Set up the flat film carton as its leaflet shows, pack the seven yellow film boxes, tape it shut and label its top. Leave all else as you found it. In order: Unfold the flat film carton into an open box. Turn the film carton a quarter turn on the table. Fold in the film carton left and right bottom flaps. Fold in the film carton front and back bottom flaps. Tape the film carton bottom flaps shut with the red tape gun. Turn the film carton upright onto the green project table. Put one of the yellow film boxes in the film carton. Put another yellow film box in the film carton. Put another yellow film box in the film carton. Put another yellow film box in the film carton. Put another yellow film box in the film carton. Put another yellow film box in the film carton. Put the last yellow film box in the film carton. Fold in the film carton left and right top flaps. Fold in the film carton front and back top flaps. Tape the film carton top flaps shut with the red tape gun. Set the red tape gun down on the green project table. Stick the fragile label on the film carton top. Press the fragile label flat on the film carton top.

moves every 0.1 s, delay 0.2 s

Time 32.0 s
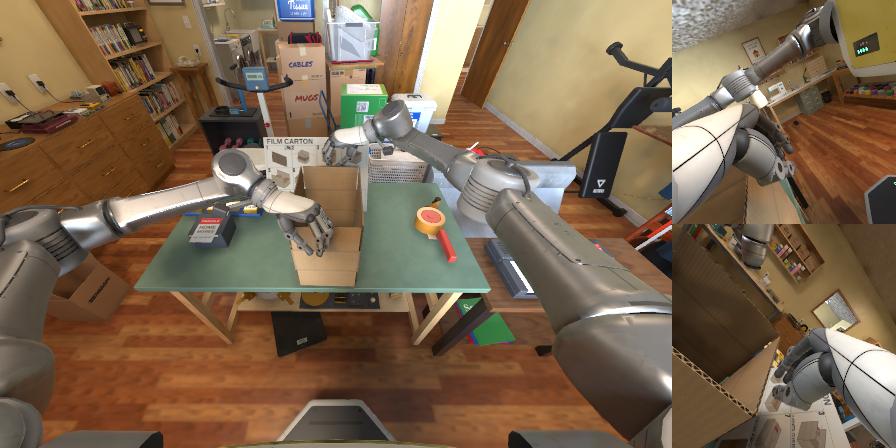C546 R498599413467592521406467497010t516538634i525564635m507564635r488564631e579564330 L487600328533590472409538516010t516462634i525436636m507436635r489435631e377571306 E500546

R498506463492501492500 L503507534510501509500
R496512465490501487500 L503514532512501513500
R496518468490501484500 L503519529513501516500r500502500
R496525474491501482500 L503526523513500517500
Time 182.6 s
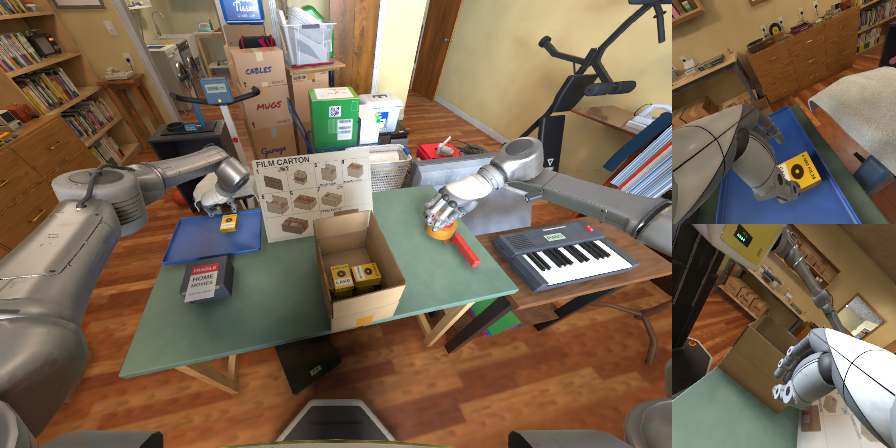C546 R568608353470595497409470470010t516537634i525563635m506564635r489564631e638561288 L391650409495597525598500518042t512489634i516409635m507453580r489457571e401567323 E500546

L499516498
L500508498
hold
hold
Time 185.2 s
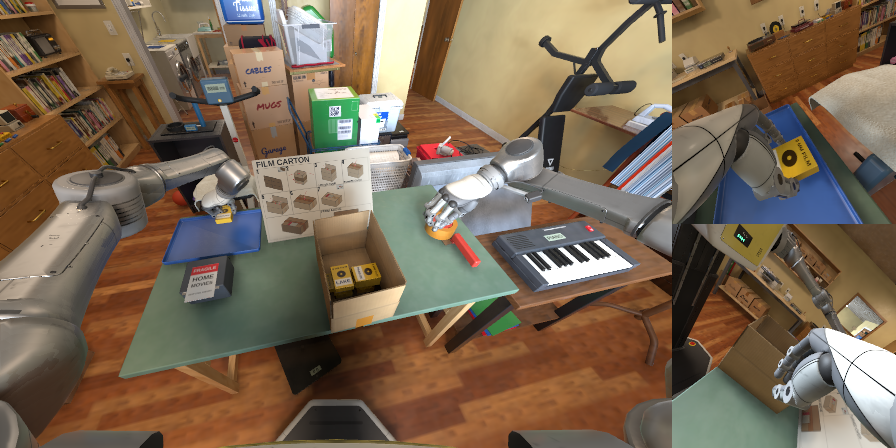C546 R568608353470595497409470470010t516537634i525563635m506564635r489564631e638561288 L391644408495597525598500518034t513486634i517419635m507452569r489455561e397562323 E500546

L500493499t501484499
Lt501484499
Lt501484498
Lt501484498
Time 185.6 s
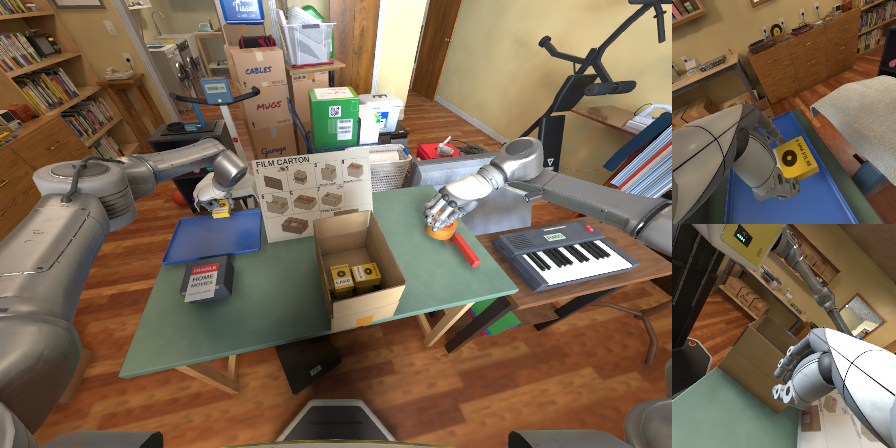C546 R568608353470595497409470470010t516537634i525563635m506564635r489564631e638561288 L391640408495597525598500518034t513486634i517419635m507452567r489454560e396559322 E500546

Lt501484498
L499499498t501485498
Lt501485498
L499499498t501485498
Lt501485498
Lt501485498
Lt501485498
L505496495500502500500t501485498
L516490490500506500500t501485498
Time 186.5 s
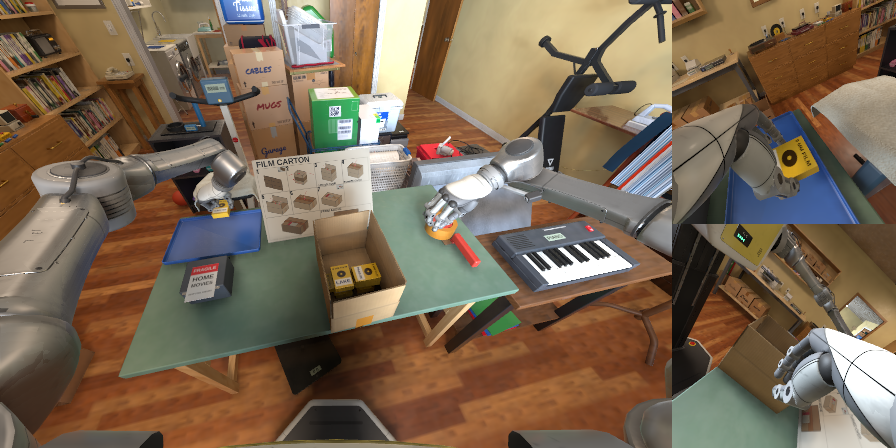C546 R568608353470595497409470470010t516537634i525563635m506564635r489564631e638561288 L391640408495597525598500518034t513485634i517419635m507452567r489454560e396559322 E500546

L530482484500510500500t501485498
L543476477500514500500t501485498
L552472473500518500500t501485498
L555470471499519500500t501485498
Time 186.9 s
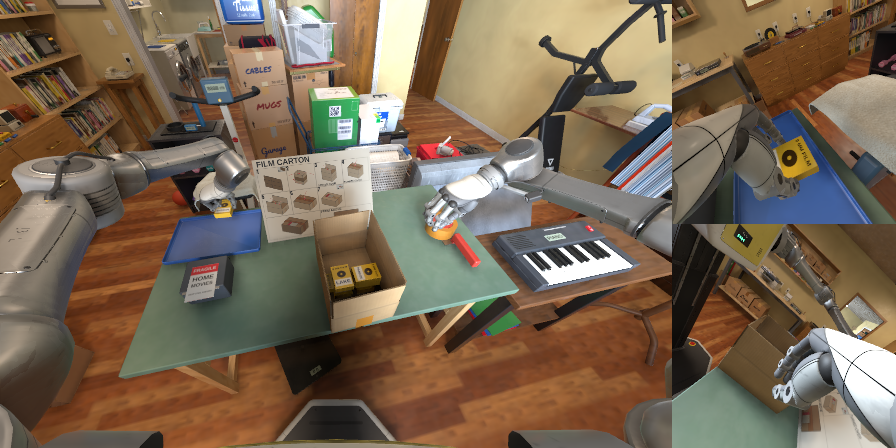C546 R568608353470595497409470470010t516537634i525563635m506564635r489564631e638561288 L399636404498597526600500508034t513485634i517419635m507452567r489454560e390553320 E500546

L555470472499519500500t501485498
L555471473499518499500t501485498
L555471473499518499500t501485498
L555471472499519500500t501485498
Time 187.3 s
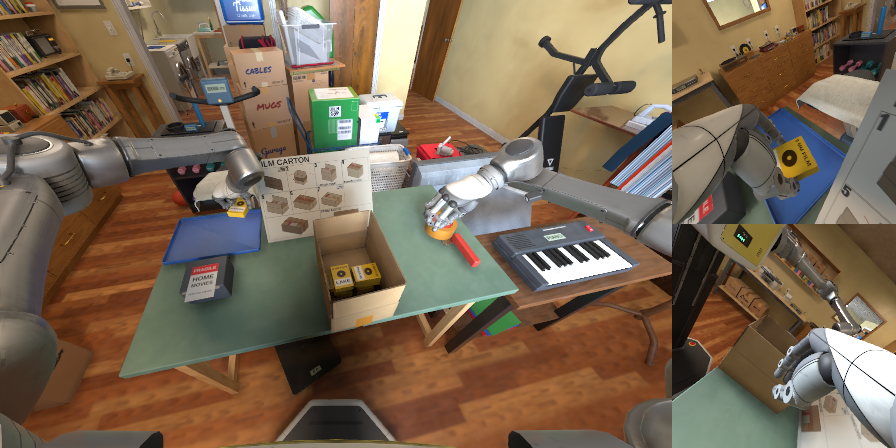C546 R568608353470595497409470470010t516537634i525563635m506564635r489564631e638561288 L422624393504596526598501482034t513485634i517419635m507452567r489454560e388544318 E500546

L555470472499519500500t501485498e508487504
L555470472499519500500t501485499i501514498e512487506
L555472472499519499500t502485499
L556476471499520499500t502485498
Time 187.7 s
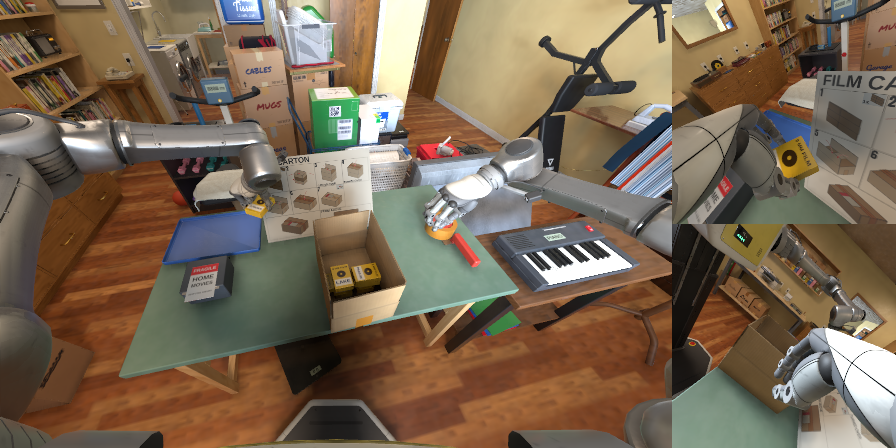C546 R568608353470595497409470470010t516537634i525563635m506564635r489564631e638561288 L444612382511597524590501457034t513486634i517419635m507452567r489454560e391537320 E500546

L556482470499520500500t501485498
L557490468500520500500
L558496467500521499500
L558499466499522499500
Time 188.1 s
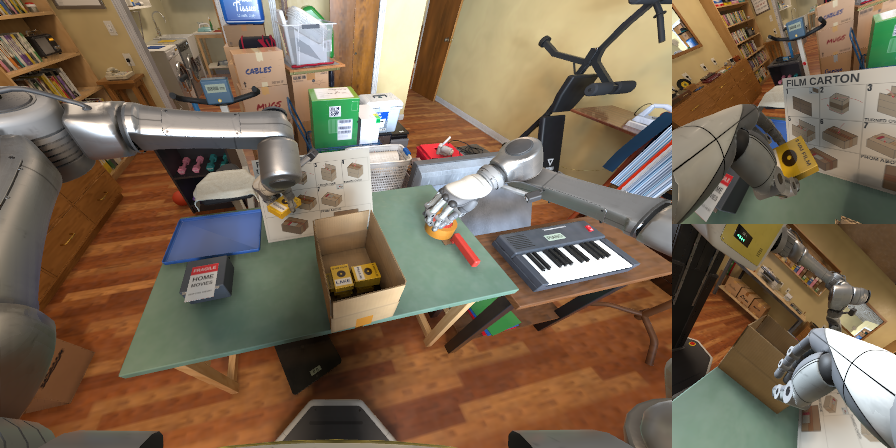C546 R568608353470595497409470470010t516537634i525563635m506564635r489564631e638561289 L468604370516597520575501434034t513485634i517418636m507452567r489454560e400533324 E500546

L557499466499523500500
L557499466500522500500
L557499466500521499500
L557499467499521499500
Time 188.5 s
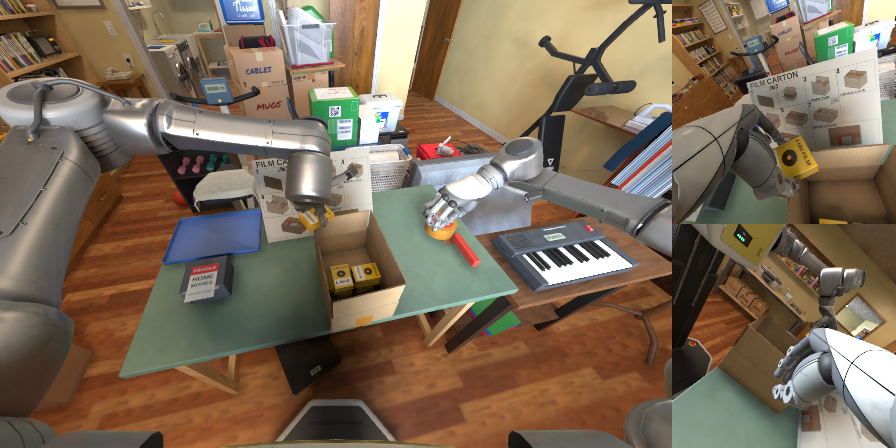C546 R567608353470595497409470470010t516537634i525563635m506564635r489564631e638561288 L492603356521597513551501414034t513485634i517418636m507452567r489454560e413532329 E500546

L552500474499518499500
L544503485500513499500
L531511494500507499500
L516522499500503499500
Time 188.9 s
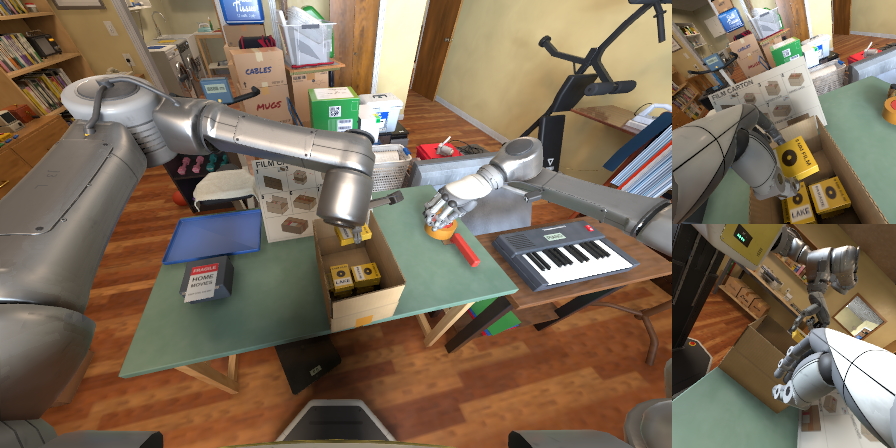C546 R567608353470595497409470470010t516537634i525563635m506564635r489564631e637561289 L514604344524597506526500403034t513485634i517418636m507452567r489454560e429533333 E500546

L505536501
L500548500
L499555499
L498558499
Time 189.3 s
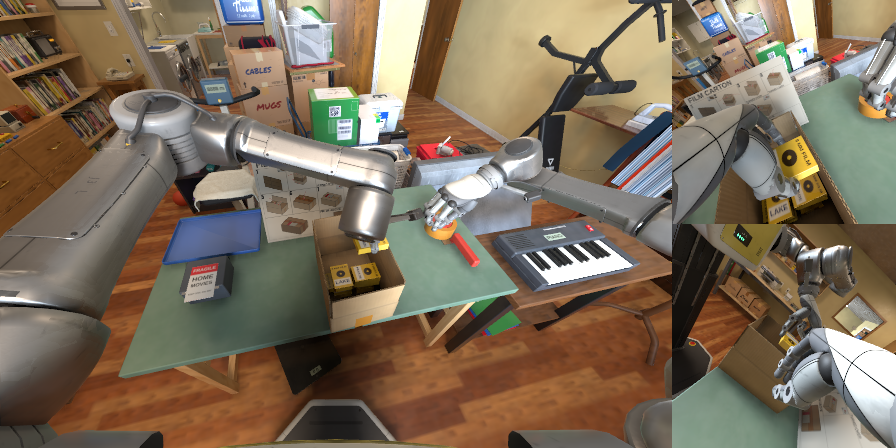C546 R567608353470595497409470470010t516537634i525563635m506564635r489564631e637561289 L521615344525597505522500402034t513485634i517418636m507452567r489454560e434543334 E500546

L498552499
L498541499
L498528499
L498518499
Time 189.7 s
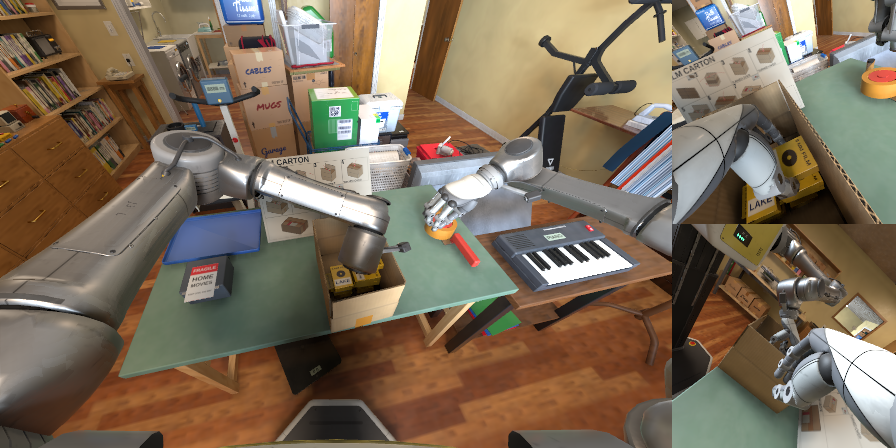C546 R567608353470595497409470470010t516537634i525563635m506564635r489564631e637561288 L522638343525597505522500402034t513485634i517418636m507452567r489454560e437557334 E500546

L499509499t501493499i501508499
Lt500499500i500501500
Lt500501500i500499500
Li500499500
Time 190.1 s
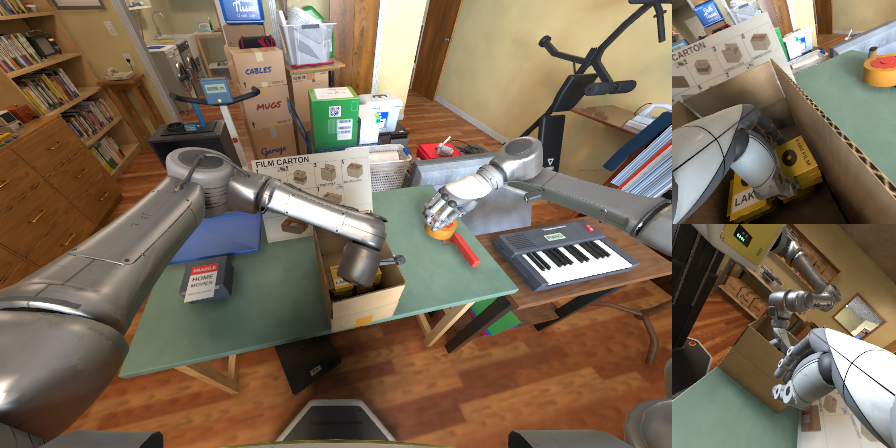C546 R567608353470595497409470470010t516537634i525563635m506564635r489564631e638561289 L522645343525597505522500402035t513486634i517418636m507452567r489454560e438560333 E500546

Lt500501500i500499500
Li500499500
Lt499505500i500495500m500500501r500500501
Lt499506500i500491500m500501506r500502505
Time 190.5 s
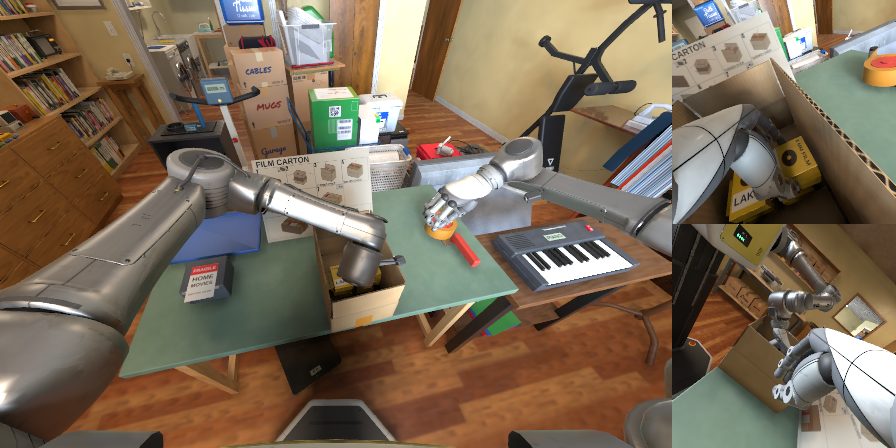C546 R567608353470595497409470470010t516537634i525563635m506564635r489564631e637561289 L521645344525597505522500402037t512487634i517416636m507452567r489454560e438560333 E500546

Lt499504500i500493500m500502508r500501506
Lt500501500m500502508r500501506
Lt500499500m500500506r500501506
Lm500499504
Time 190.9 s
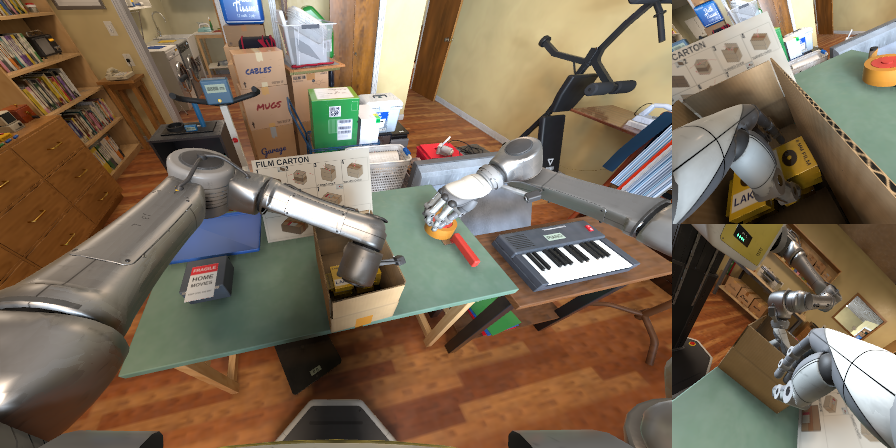C546 R567608353470595497409470470010t516537634i525563635m506564635r489564631e637561289 L521645344525597506522500402046t512492634i517408636m507453574r489455565e438560333 E500546

Lt500499500m500499503r500501503
hold
Lr500500501
hold
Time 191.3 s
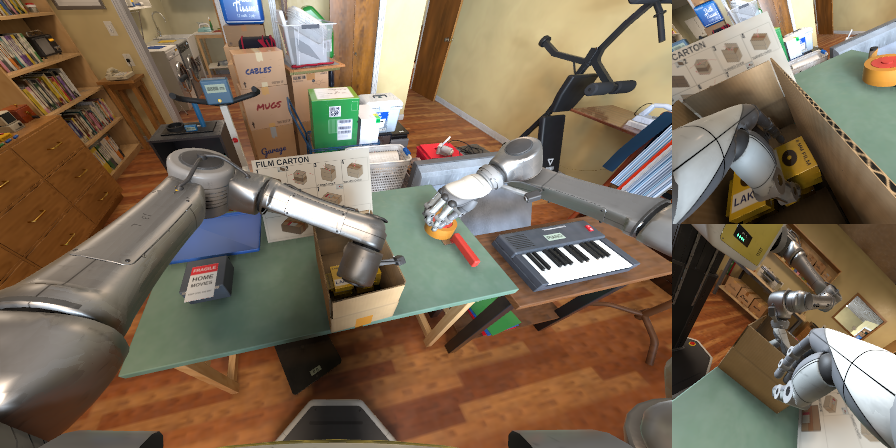C546 R567608353470595497409470470010t516537634i525563635m506564635r489564631e637561289 L521645344525597506522500402045t512491634i517408636m507453580r489457571e438560333 E500546

L499500499
L498500500
hold
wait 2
L499492499
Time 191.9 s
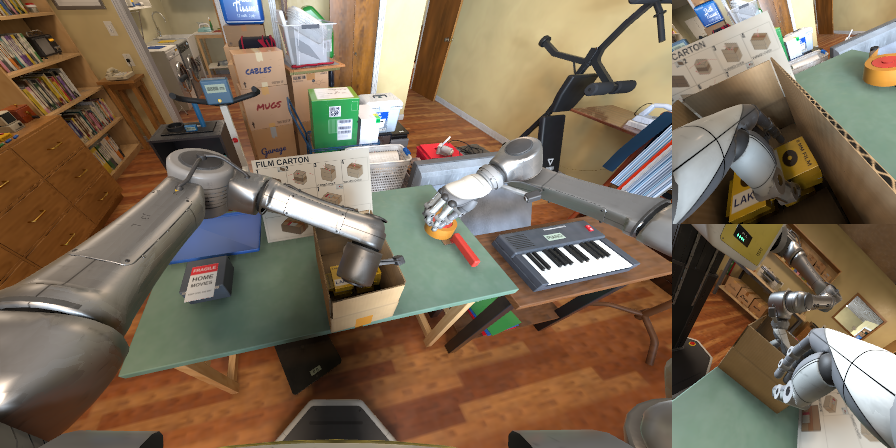C546 R567608353470595497409470470010t516537634i525563635m506564635r489564631e638561289 L521645344525597506522500402045t512491634i517408636m507453580r489456571e437560333 E500546

L499484499
L499472499
L500462498
L500450499
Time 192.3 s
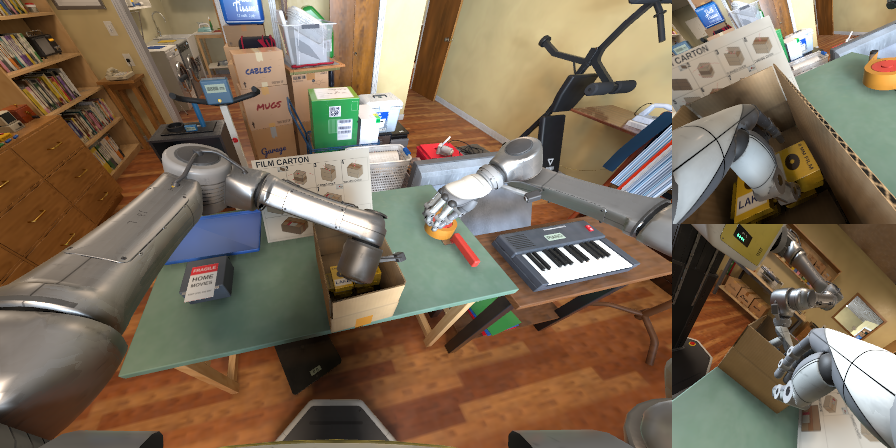C546 R567608353470595497409470470010t516537634i525563635m506564635r489564631e637561289 L521639344525597506522500402045t512491634i517408636m507453580r489456571e437556334 E500546

L499443499
L499439499
L499440499
L499451499
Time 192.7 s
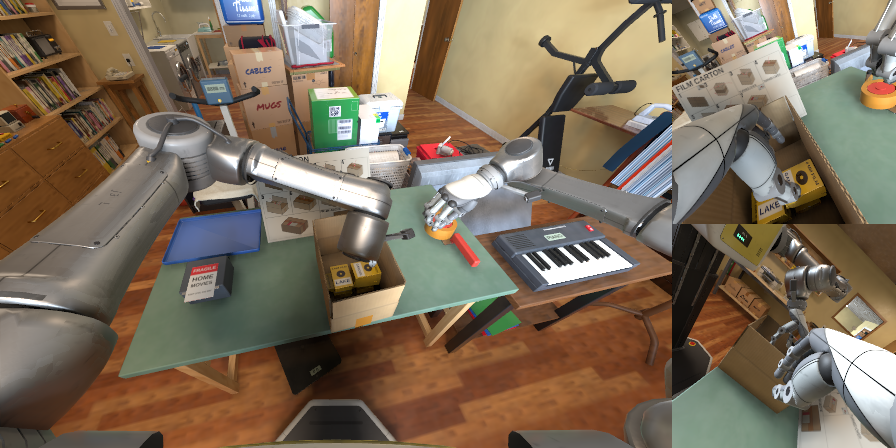C546 R567608353470595497409470470010t516537634i525563635m506564635r489564631e637561289 L521617344525597506522500402045t512491634i517408636m507453580r489456571e434541334 E500546

L500465498e495484498
L499482499e497494499
hold
hold
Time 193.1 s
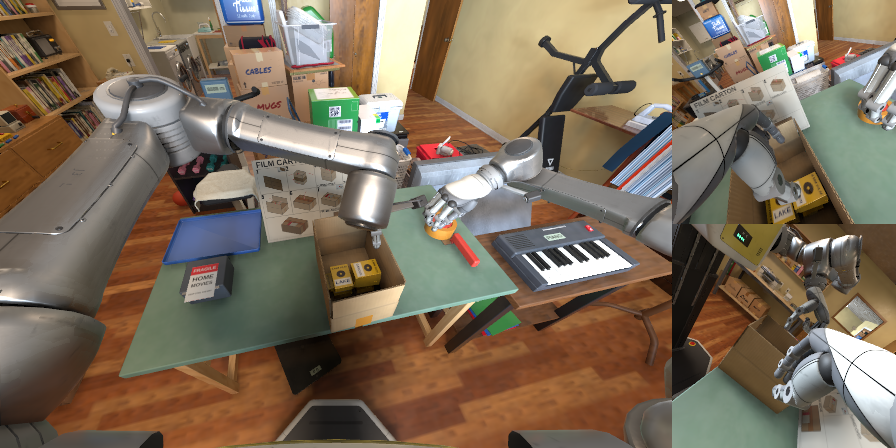C546 R567608354470595497409470470010t516537634i525563635m506564635r489564631e637562289 L521602344525597506522500402045t512491634i517408636m507453580r489456571e432533333 E500546

hold
hold
Lt500502500i501497500m500500504r500500501
Lt499507501i503490501m499499522r500502514
L499499499t498514500i506486500m498477544r499492540
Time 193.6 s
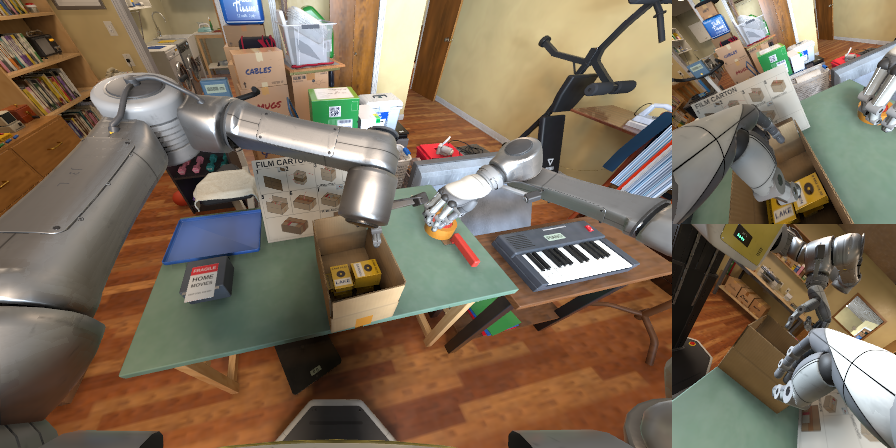C546 R567608353470595497409470470010t516537634i525563635m506564635r489564631e637561289 L521602344525597506522500402045t512491634i517407636m507453581r489456571e432532333 E500546

Lt498516499i506487500m499442548r497452557
Li505490498m501440530r499433543
Lm502460509r501443517
Lm501484500
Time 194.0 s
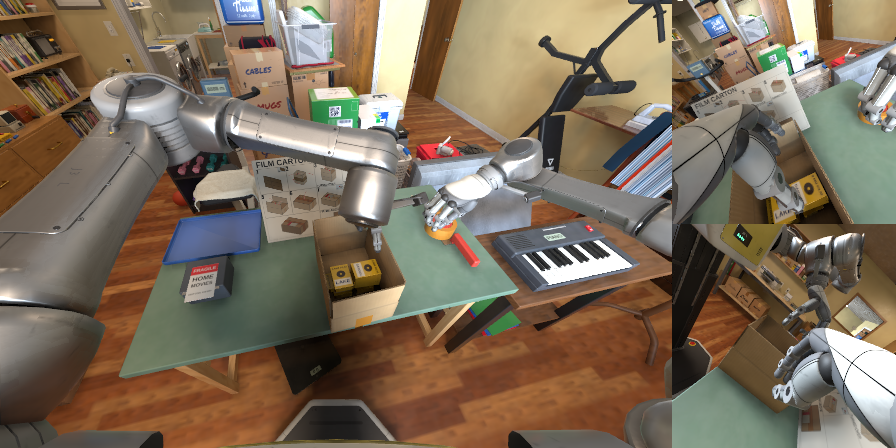C546 R567608353470595497409470470010t516537634i525563635m506564635r489564631e637561289 L521602344525597505522500402096t509509633i524390635m505404635r487416632e432532333 E500546

Lr501490498
hold
Lm500499500 B497494504
B491483510
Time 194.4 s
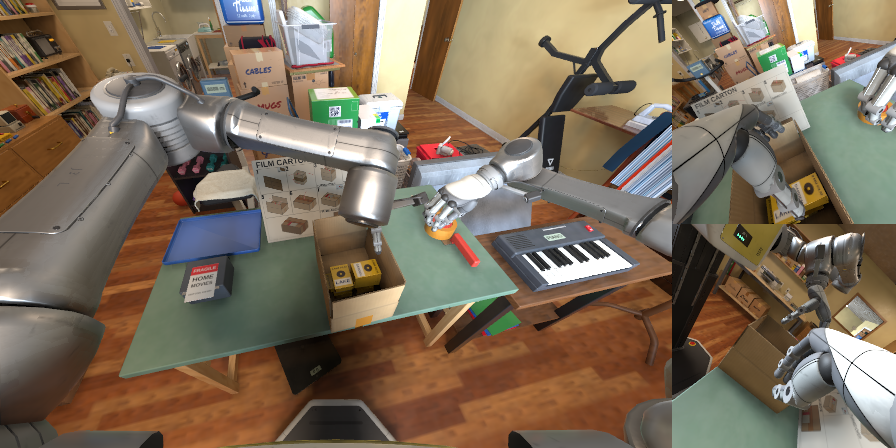C546 R567608353470595497409470470010t516537634i525563635m506564635r489564631e637561289 L521602344525597506522500402104t509510633i525388634m506388635r489387631e432532333 E500546

B485470517
B480459522
B476450527
B473445530
